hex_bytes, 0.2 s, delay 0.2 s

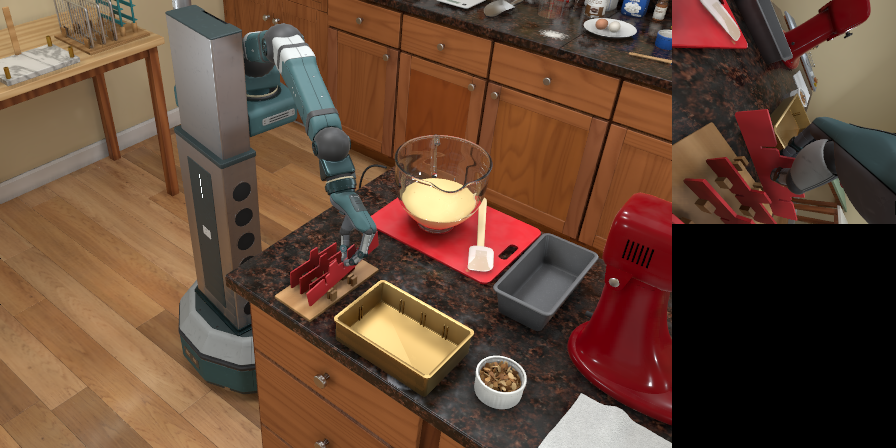R 36 914 1101, -27 92 -30, 74 0 -68, 0, tips 15 40 123, 20 53 125, 5 54 125. Base. Camera 1915, 1 60 80, 100 -1 0

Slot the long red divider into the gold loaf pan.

8D17016F07CE7F87E1FFF800800800800800800800800800800800800
